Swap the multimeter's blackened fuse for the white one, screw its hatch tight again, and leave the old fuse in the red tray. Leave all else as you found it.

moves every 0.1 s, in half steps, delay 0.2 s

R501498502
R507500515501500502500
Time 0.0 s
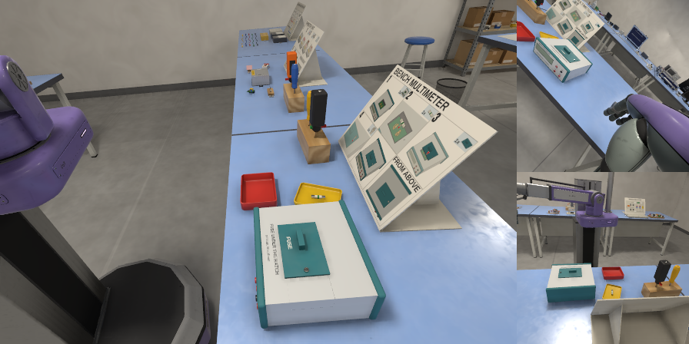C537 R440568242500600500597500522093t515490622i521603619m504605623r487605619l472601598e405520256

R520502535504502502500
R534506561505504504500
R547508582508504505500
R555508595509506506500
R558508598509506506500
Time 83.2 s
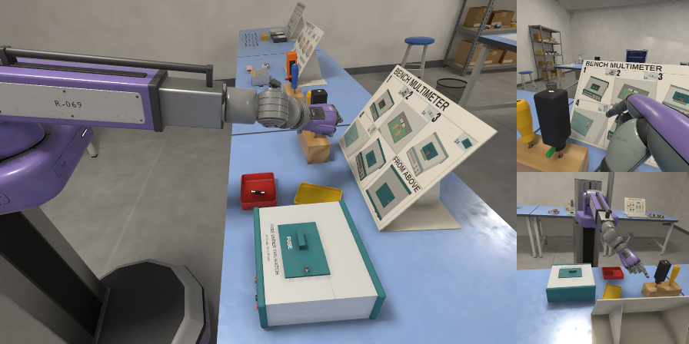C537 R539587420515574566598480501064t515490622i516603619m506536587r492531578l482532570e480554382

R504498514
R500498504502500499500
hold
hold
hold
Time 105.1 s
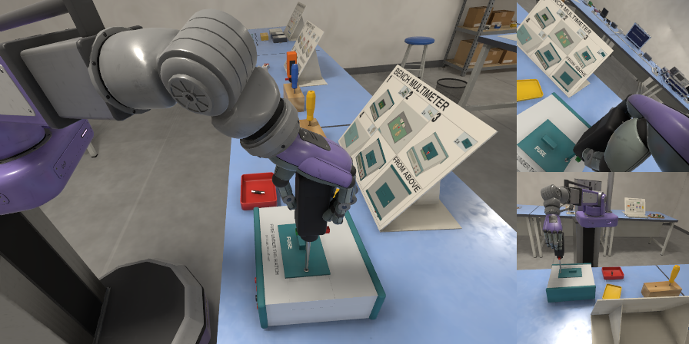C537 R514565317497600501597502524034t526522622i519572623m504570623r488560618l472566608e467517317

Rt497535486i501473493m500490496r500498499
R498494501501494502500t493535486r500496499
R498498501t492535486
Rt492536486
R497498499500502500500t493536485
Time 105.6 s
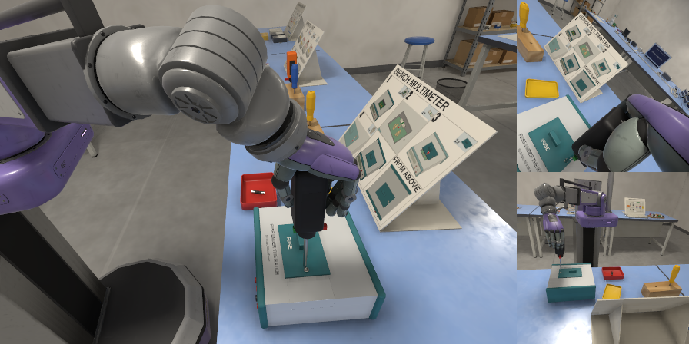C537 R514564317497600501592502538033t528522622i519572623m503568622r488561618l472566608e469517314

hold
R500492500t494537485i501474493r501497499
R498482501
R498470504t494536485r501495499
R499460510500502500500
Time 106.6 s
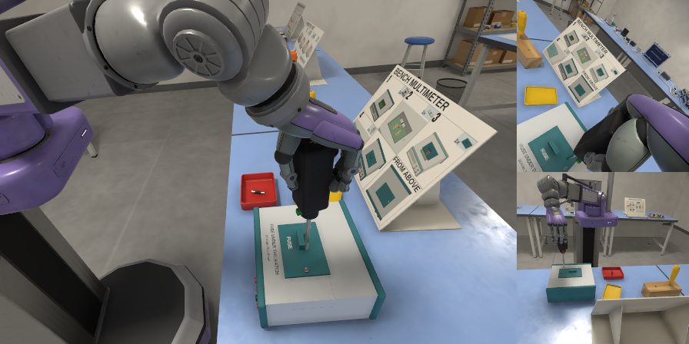C537 R516557327497600501593502536035t517519622i520570623m503570623r487564620l472566608e471510325

R524504613
R525504614502502499500
R523504615502504499500
R522504614
R522506614502502499500
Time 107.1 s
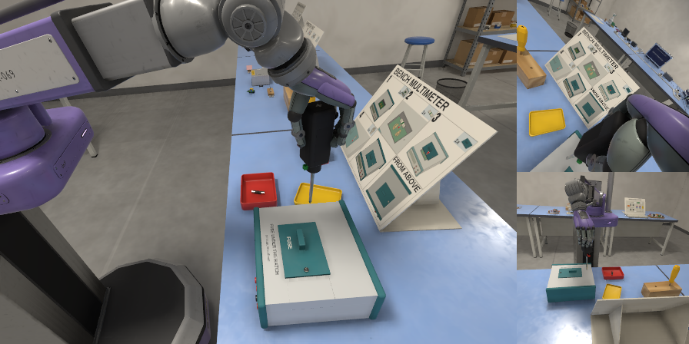C537 R523558356496600503594503534036t515519622i520569623m503570623r487565620l472566608e476511349

R524506613502504499500i500478494m501488496r501492497
R524506613
R524504613502504499500
R524504613r501491497
R524504613503502501500
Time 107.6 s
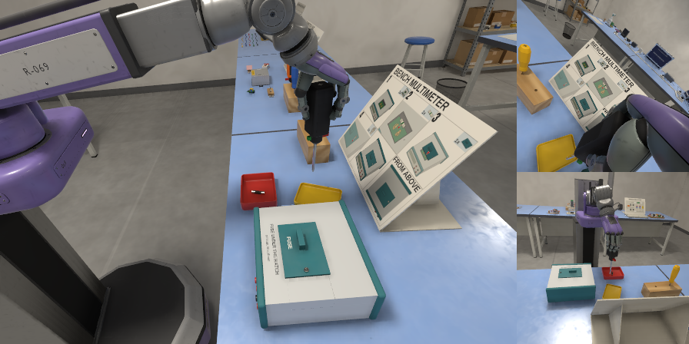C537 R530561388496600503595502530036t514519622i521569623m504571623r487565620l472566608e481513373

R524504613503502501500
R524504613502504499500
R522504614502504499500
R522504609502504499500
R521504605
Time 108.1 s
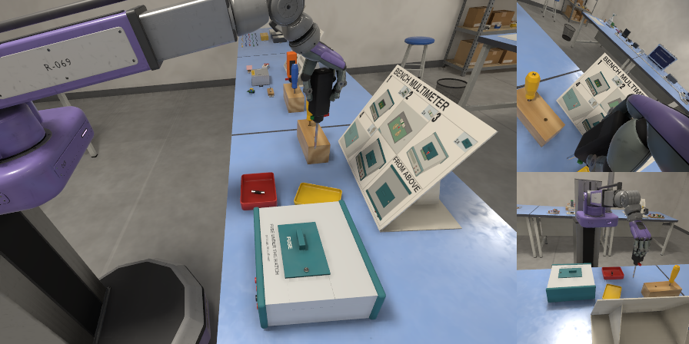C537 R535562414496600504596503528036t514519622i521569623m504571623r487565620l472566608e488515398

R518502593502502499500t502538485
R513500570
R509498544502502499500
R504498521
R502496511
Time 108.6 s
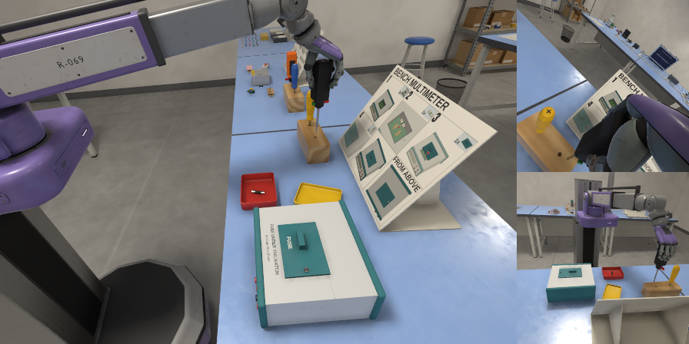C537 R540564437496600504597502526036t514519622i521569623m504571623r487565619l472566608e493516416

R499496503
hold
hold
hold
Rt503538485r501491497
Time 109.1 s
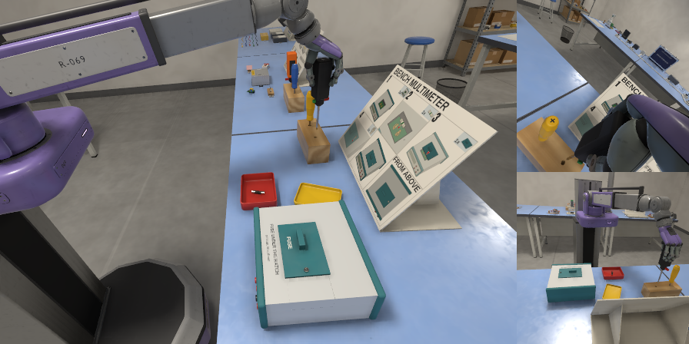C537 R541565440497600505597502525036t514519622i521569623m504571623r487565619l472566608e493516418

hold
R498494497
hold
hold
R498496497
hold
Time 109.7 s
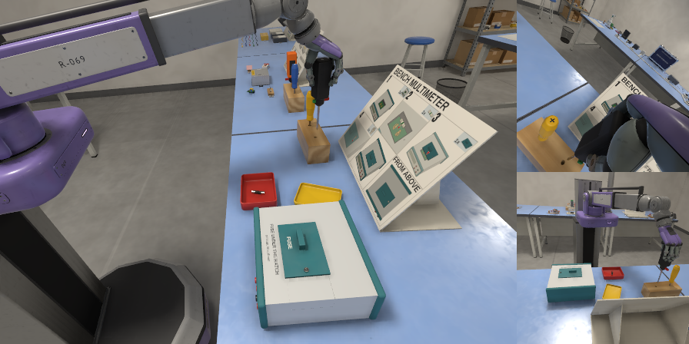C537 R541564440497600505597502525036t514519622i521569623m504571623r487563619l472566608e493516418

hold
R497508502498500501500
R494522506
R493528507497498499500
R495524503t504539485
R496520500
R497520499
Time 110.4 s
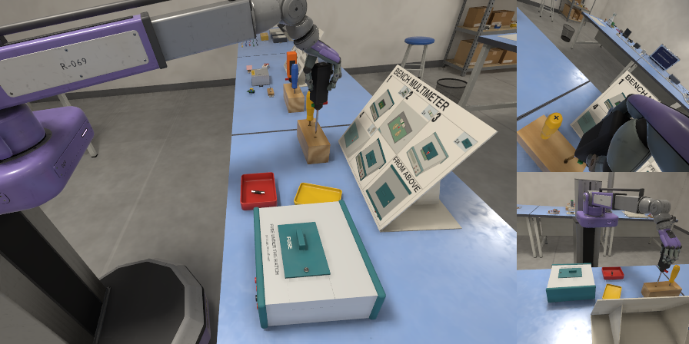C537 R540569441497600503596502526036t514519622i521569623m504571623r487563619l472566608e492521419

R498526497
R498534497
R499544498
R499548498
R499544498
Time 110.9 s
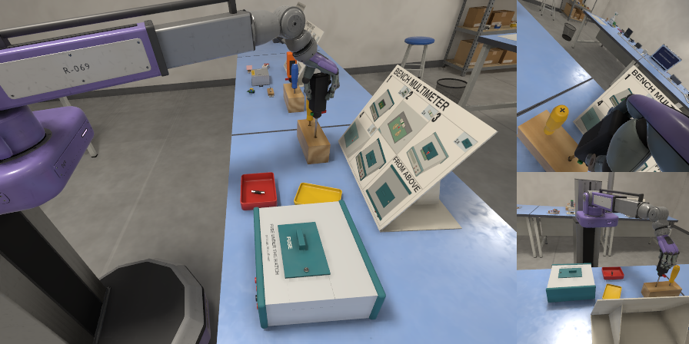C537 R540577441497600503596502526036t515519622i521570623m504571623r487562619l472566608e492528419

R498536497
R496520498
hold
hold
hold
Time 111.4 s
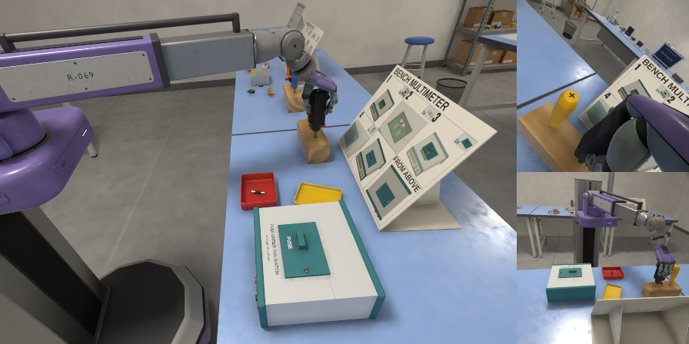C537 R540587441497600503596502526036t515519622i521570623m504571623r487562619l472566608e492535419

R499496498t500521495i499489498m500494499r501496499
Rt500500501i500501500m500501500r500501500
R499494498t500499500l500501500
Rr500501500
Rt500500499i500501500m500501500r500501500l500502500
R498492497r500501500l500502500
R498472497t500497499i500505500m500505500r500506500l500505500
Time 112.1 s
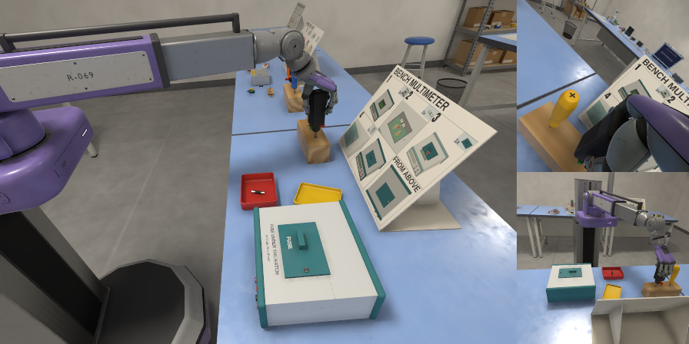C537 R540587441497600503596502526040t515516623i521571623m504572623r487564619l472567608e492535419

R499448498t500495499i500507500m500507500r501512500l501510499
R499424498t500495500i500510500m500510500r501516500l500515498
R498410497t500494501i500511500m500510500r501516500l501512498
R494404494t500493500i500511499m500511499r500514500l500512497
R486406492t500491500i500511499m500511500r500512500l500511496
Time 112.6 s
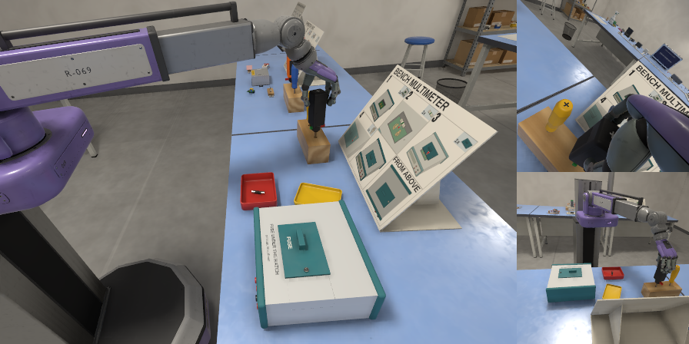C537 R540576441497600503596502526054t515512622i521580623m504581623r487578619l472580607e492524419

R464420485t500491500i500509499m500510500r500510500l499511496
R442436475m500505500r500507500
R426454469
R423466468t500499500
R436478474498500501500
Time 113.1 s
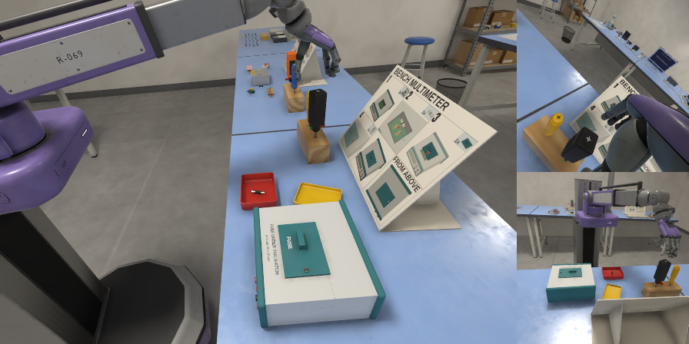C537 R532556438497600503596502526079t515500622i521595622m504595623r487594619l472594602e482509415

R454484480
R474490488
R486494492
hold
R498498497
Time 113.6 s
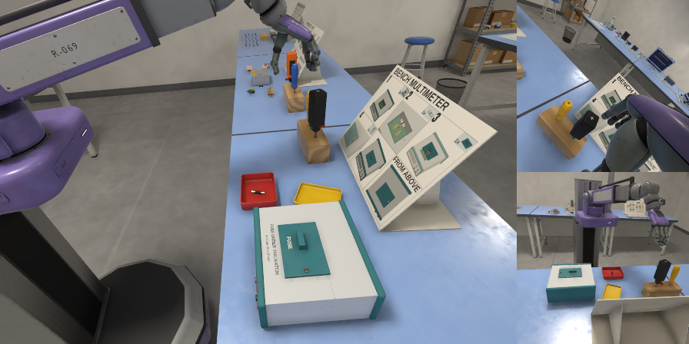C537 R519552433497600503597502526080t515500622i521595622m504595623r487595619l472595602e472506412

R498498497
hold
hold
hold
hold
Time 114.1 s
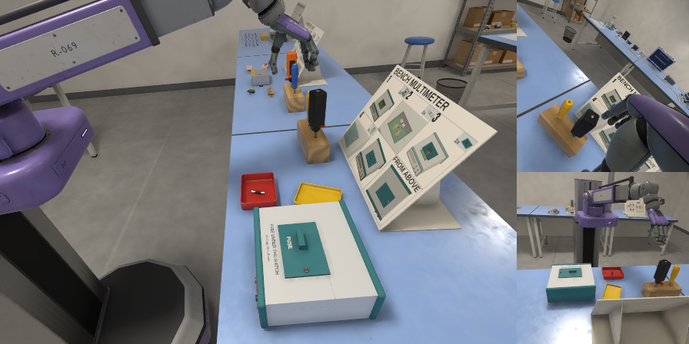C537 R519552433497600503596503526080t515500622i521595622m504595623r487595619l472595602e472506411

hold
hold
hold
hold
hold
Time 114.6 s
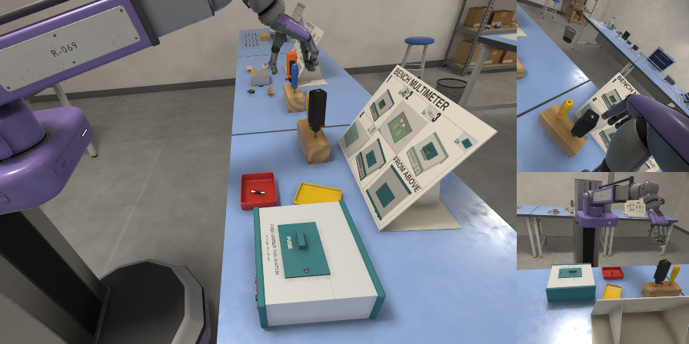C537 R519552433496600503596503526080t515500622i521595622m504595623r487595619l472595602e472506411

done
